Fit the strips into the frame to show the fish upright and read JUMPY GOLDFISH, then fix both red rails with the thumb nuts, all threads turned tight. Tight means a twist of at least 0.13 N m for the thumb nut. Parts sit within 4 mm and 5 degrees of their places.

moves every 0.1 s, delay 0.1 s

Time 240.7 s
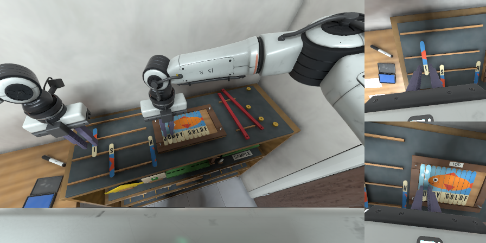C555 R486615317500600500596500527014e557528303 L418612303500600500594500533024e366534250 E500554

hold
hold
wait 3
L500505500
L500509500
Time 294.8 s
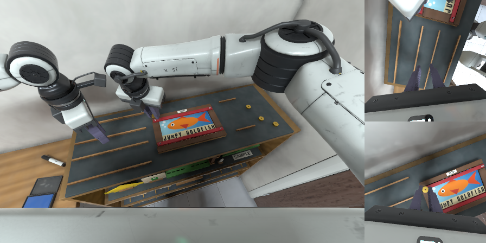C555 R472607333506597524597500477019e541529301 L433603306500600500561500421030e372531263 E500554

hold
R501503504
R502505509
R503506510
R503505508
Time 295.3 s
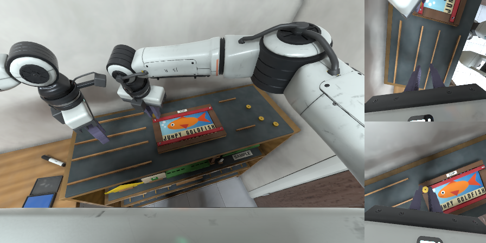C555 R473609335506597524597500476019e541531301 L433603306500600500561500421030e372531263 E500554

R502502505
R500500502
hold
hold
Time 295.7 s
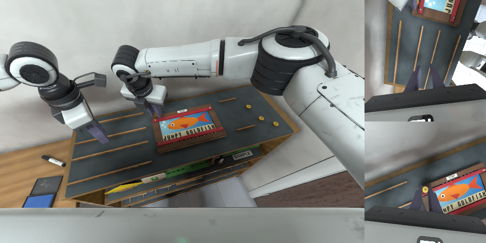C555 R473609337506597524597500477019e541531301 L433603306500600500561500421030e372531263 E500554

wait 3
R499500495
R497500491
R497500490
R498500491
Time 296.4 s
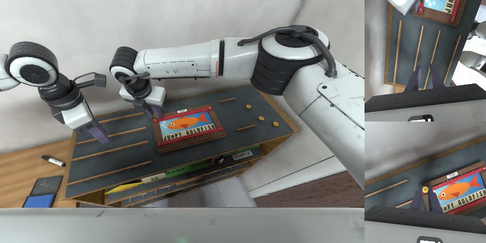C555 R473609335506597524597500477019e541531301 L433603306500600500561500421030e372531263 E500554

R499501495
R499502499
R499504500
R500504500
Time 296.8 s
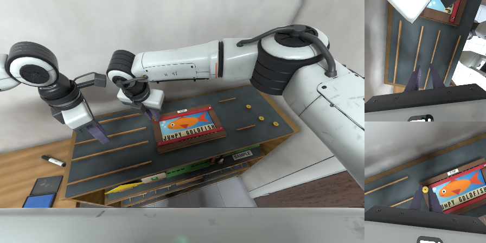C555 R472610332506597524597500477019e540531301 L433603306500600500561500421030e372531263 E500554

R500503500
R500503500
R500503500
hold
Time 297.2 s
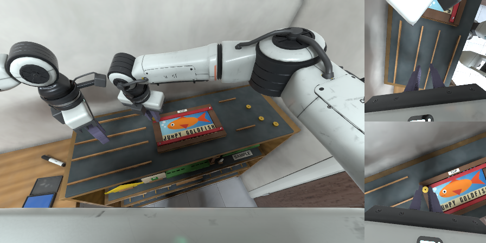C555 R472611332506597524597500477019e540532301 L433603306500600500561500421030e372532263 E500554

R500503500
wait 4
R500498500
R500494500
R500489500
R500486500
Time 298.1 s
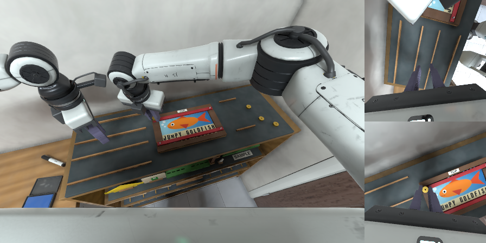C555 R472609332505597524597501476019e541531301 L433603306500600500561500421030e372531263 E500554

hold
hold
R500501500
hold
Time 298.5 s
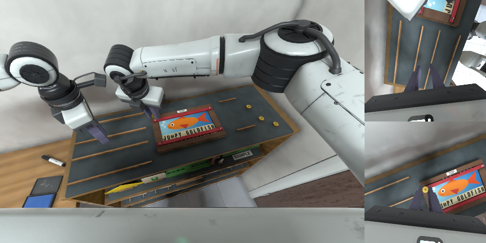C555 R472607332506597524597500477019e541530301 L433603306500600500561500421030e372531263 E500554

hold
R502502504
R503505509
R503506511
R502505509
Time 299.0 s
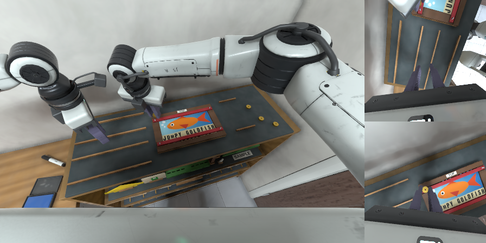C555 R473609335506597524597500476019e541531301 L433603306500600500561500421030e372531263 E500554

R502502505
hold
R500500500
hold
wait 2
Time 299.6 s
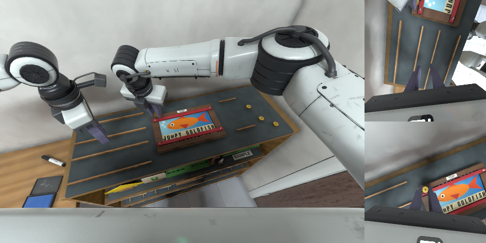C555 R474610337506597524597500477019e541531301 L433603306500600500561500421030e372531263 E500554

hold
R498500495
R497501491
R496501491
R497501492
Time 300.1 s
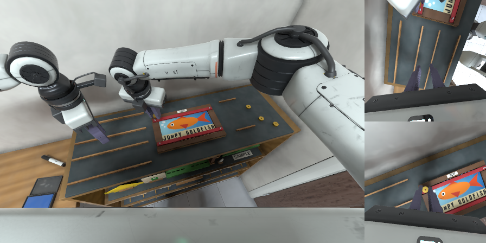C555 R473610334506597524597500477019e541531301 L433603306500600500561500421030e372531263 E500554

R498501495
hold
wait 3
R500501500
R500503500
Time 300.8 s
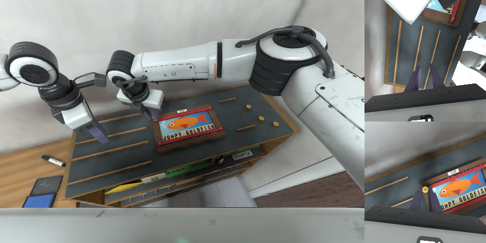C555 R472610333506597524597500477019e540531301 L433603306500600500561500421030e372531263 E500554

R500504500
R500504500
R500503500
hold
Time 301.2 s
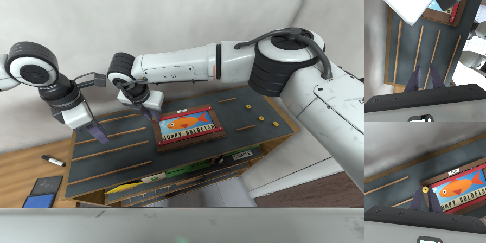C555 R472611333506597524597500477019e540532301 L433603306500600500561500421030e372532263 E500554

hold
R500503500
hold
hold
hold
R500500500
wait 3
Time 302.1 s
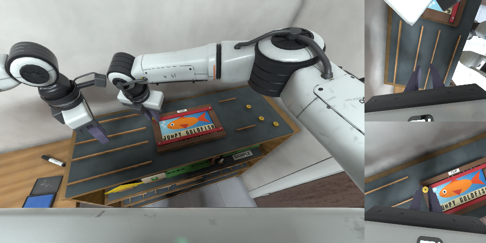C555 R472611333506597524597500477019e540532301 L433603306500600500561500421030e372532263 E500554

R500500500500500500510
R500500500500500500509
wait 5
R500501500
hold
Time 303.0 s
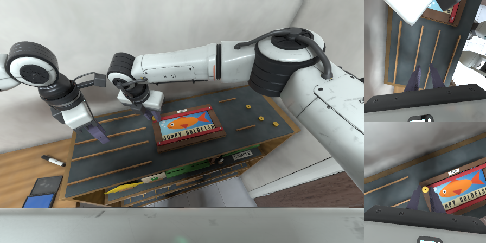C555 R472611333506597524597500477028e540532301 L433603306500600500561500421030e372531263 E500554

hold
hold
hold
R500495500 L504500503500492500500
R502490501500500500503 L509501506500483500500
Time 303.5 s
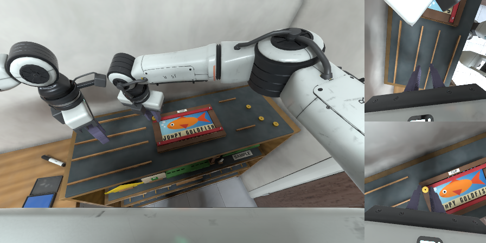C555 R472611333506597524597500477028e540531301 L434603307500600500565500424030e372532264 E500554

R512488503499499500500 L514502509500475500500
R525489505498498500500 L517502511500468500500
R541492508497498500500 L520502513500464500500
R552495510496497500500 L521502514500462500500e517498522
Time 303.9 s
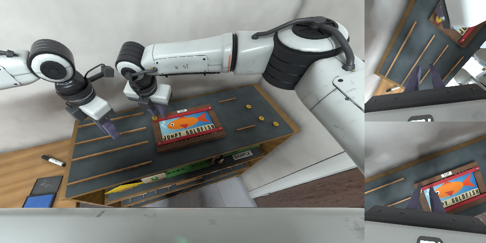C555 R480606334506597522598499478031e546529302 L440604310499600500589500454030e376532269 E500554

R558496512496496500500 L521502514500461500500e516497520
R561497512495496500500 L521501514500461499500e516499518
R562498511495496500500 L521501514501461499500e516500517
R562498512495495500500 L521500514501461500500
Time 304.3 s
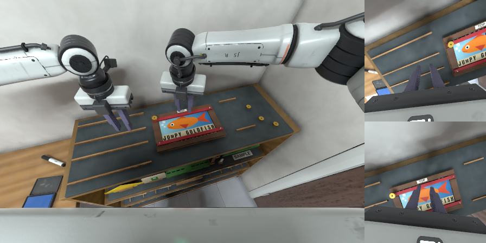C555 R509605340503599516599499485031e576527302 L450604317500600500598500519030e385531280 E500554

R562499512495495500500 L521500514500461500500
R562501512495496500500 L520500513500461500500
R562501512496496500500 L520501513500461500500
R562501512496496500500 L521502514500461500500e519500514
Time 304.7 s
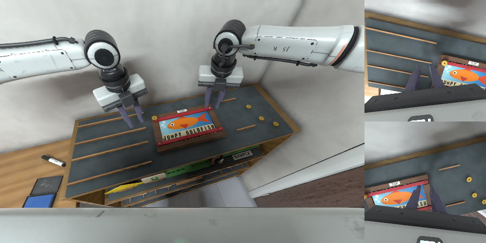C555 R537605346502600509600499492031e596528295 L459605323499600499571501571030e394532288 E500554

R562502512495496500500 L521502514501461499500e520497513
R561503512496496500500e523504486 L520503514501461500500
R556503511497496500500e518501488 L518503512500464500500e517503510
R549505510497496500500 L517503511501469500500e516507509
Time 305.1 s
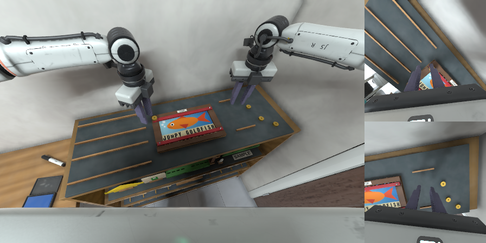C555 R563606351500600503600500499031e607530288 L468606330500600499520501598030e403532294 E500554

R537515507497497500500 L512505508500477500500e512504506
R526520505 L509503506500484500500
R514515502499499499500 L504502503501491500500
R504504501
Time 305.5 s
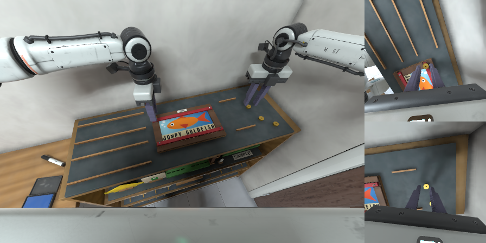C555 R575612353500600500600500502031e609533287 L472607332499600499494500600030e407532296 E500554

hold
hold
hold
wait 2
R500505501
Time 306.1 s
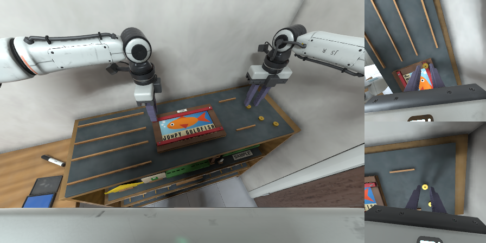C555 R575612353500600500600500502031e609533287 L472607332500600500494500600030e407532296 E500554

R500509502
R500511501
R500510501501500500500
R500508500
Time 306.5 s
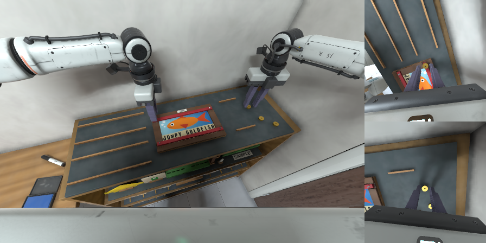C555 R576615353500600500600500502031e608534287 L472607332500600500494500600030e407532296 E500554

R500505500
hold
R499501500500500500469
hold
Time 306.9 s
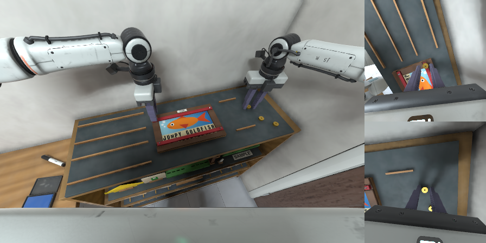C555 R576617354500600500600500502031e608535287 L472607332500600500494500600030e407532296 E500554

R500500500
hold
hold
hold
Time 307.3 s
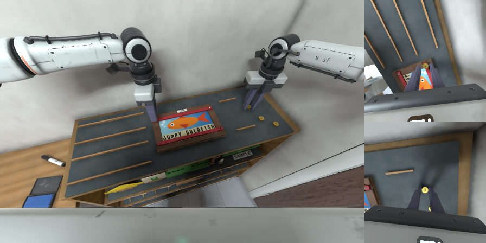C555 R575618354500600500600500502019e608535287 L472607332500600500494500600030e407532296 E500554

R500498500
R500490500
R498481500
R489474500
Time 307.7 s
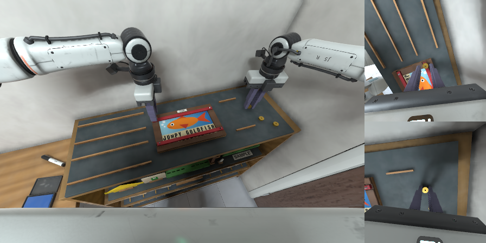C555 R575616354500600501600500502019e608535287 L472607332500600500494500600030e407532296 E500554

R477473500
R462481500499499500500
R451491500
R445498500500499500500
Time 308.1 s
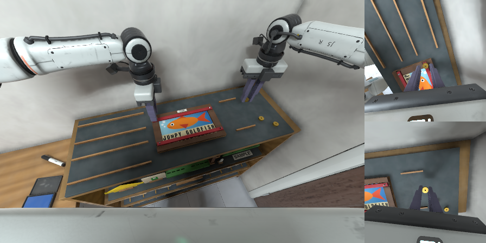C555 R563605354500600500600500503019e601530292 L472607332500600500494500600030e407532296 E500554

R444500500
R448502500e468497515
R455504500e471498512
R465508500500499501500e477506509
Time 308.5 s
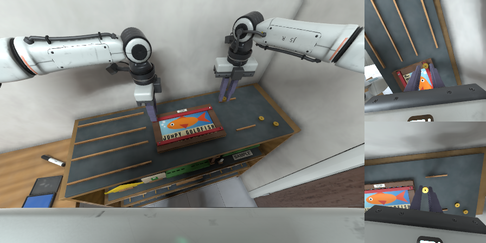C555 R539605353501600500600499503019e587529299 L472607332500600500494500600030e407532296 E500554

R475512500e483507506
R487509500e491504503
hold
hold
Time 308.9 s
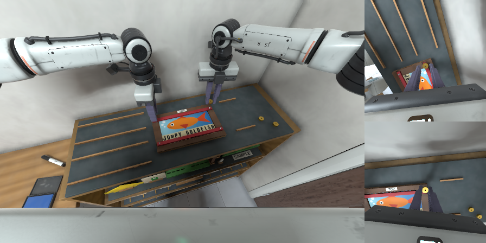C555 R530609353500600500600500504019e582532300 L472607332500600500494500600030e407532296 E500554

hold
hold
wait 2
R500500496
R500500491
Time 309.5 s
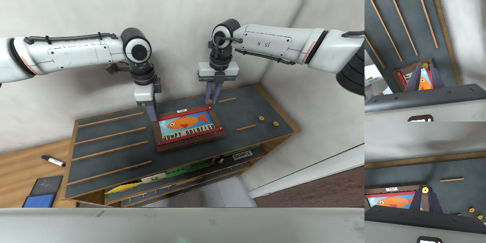C555 R530609353500600500600500504019e582532300 L472607332500600500494500600030e407532296 E500554

R500500489
R500500491 L500501500
R500502495 L499503500
R500503498 L498505501
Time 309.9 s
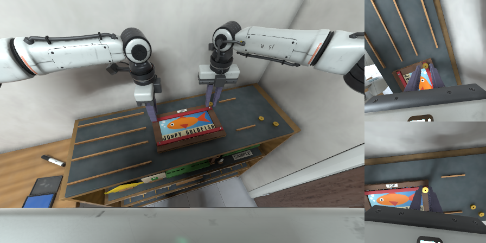C555 R530609349500600500600500504019e586531299 L472607332500600500494500600030e407533296 E500554

R500504500 L499506501
R500504500 L500506500
R500503500 L500506499
R500503500 L500506500
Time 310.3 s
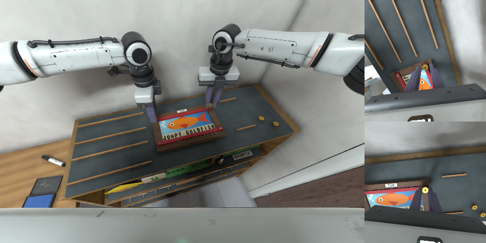C555 R530611349500600500600500504019e586532299 L472610332500600500494500600030e407534296 E500554

R500503500 L500505500
L500503500
L500502500
R500501500
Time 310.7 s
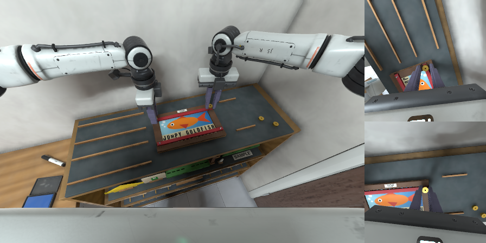C555 R530612349500600500600500504019e585533299 L472612332500600500494500600030e407535296 E500554

hold
L500500500500500499470
hold
hold
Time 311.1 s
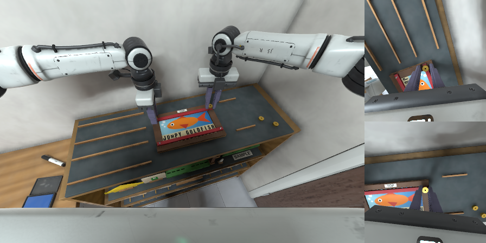C555 R530612349500600500600500504019e585533299 L472612332500600500494500600030e407535296 E500554

hold
hold
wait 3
R500501501500513500509 L500500500500512500508
R500501501500527500500 L500500500500527500500
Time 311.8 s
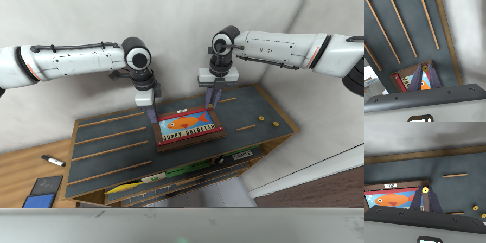C555 R530612349500600500600500502019e585533299 L472612332500600500496500600019e406535296 E500554

R500501501501541500500 L500500500500541500500
R500501501501553500500 L500500500500552500500e500498500
R500501501500558500500 L500500500500557500500
R499501501500558500500 L500500500500558500500
